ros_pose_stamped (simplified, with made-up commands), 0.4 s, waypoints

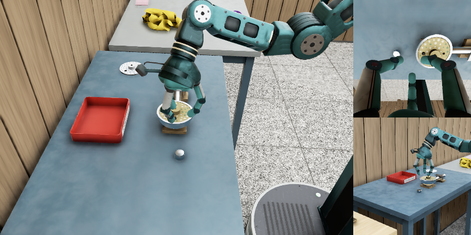R 597 113 110, 1 0 -100, -48 -88 0, 45, tips 0 -31 152, 27 15 152, -27 15 153. Base. Camera 567 715 606, 4 -76 -65, -100 -7 2
pose: {position: {x: 0.5968, y: 0.1126, z: 0.1101}, orientation: {x: -0.969, y: 0.248, z: -0.002, w: 0.002}}
gripper: {position: 0.0452}
thumb: {thumb_x: 0.0000, thumb_y: -0.0309, thumb_z: 0.1520}
index: {index_x: 0.0268, index_y: 0.0154, index_z: 0.1524}
middle: {middle_x: -0.0268, middle_y: 0.0154, middle_z: 0.1525}
base: {forward: 0.0000, left: 0.0000, turn_left: 0.000}

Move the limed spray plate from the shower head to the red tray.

pose: {position: {x: 0.6079, y: 0.0500, z: 0.1076}, orientation: {x: -0.969, y: 0.246, z: 0.002, w: 0.002}}
gripper: {position: 0.0448}
thumb: {thumb_x: 0.0000, thumb_y: -0.0310, thumb_z: 0.1520}
index: {index_x: 0.0263, index_y: 0.0151, index_z: 0.1525}
middle: {middle_x: -0.0271, middle_y: 0.0156, middle_z: 0.1526}
